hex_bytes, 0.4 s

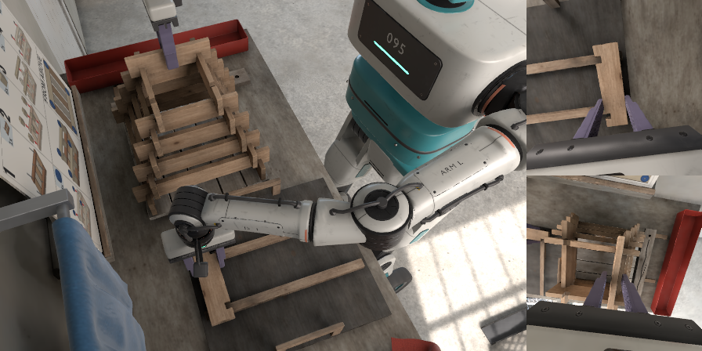R -197 625 708, 0 100 1, -37 -1 93, 34. L -116 874 334, 0 100 0, -94 0 -33, 49. Base. Camera 1709, 1 84 54, 100 -1 0

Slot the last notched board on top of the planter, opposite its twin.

7FF801790800800800BC17FE7FF72D800800800B12800800800
